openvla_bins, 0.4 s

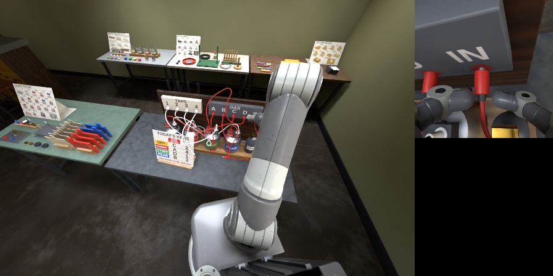R 333 -115 976, -10 -4 99, 92 37 10, 20, tips 0 -23 157, 30 117 164, 0 20 160, -30 117 164. Base. Camera 1729, 0 -64 -77

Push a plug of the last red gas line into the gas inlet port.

128 130 127 128 128 128 33 128 128 128 128 132 125 128 128 128 128 130 126 128 128 128
